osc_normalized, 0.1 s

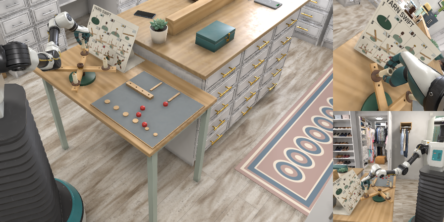R 605 -482 964, 0 0 -100, 51 -86 0, 16, tips 15 30 125, 24 62 125, 6 61 126, -11 42 56, -22 42 51. Base. Camera -1257 -390 2088, 69 -24 -69, -31 -95 2

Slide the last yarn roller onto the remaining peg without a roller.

[0.000, -0.002, -0.062, 0.000, 0.000, 0.000, 0.96, 0.000, 0.000, 0.000, 0.000, 0.000, 0.000, 0.000, 0.000, 0.000, 0.000, 0.000, 0.000, 0.000, 0.000, 0.000, 0.000, 0.000, 0.000]
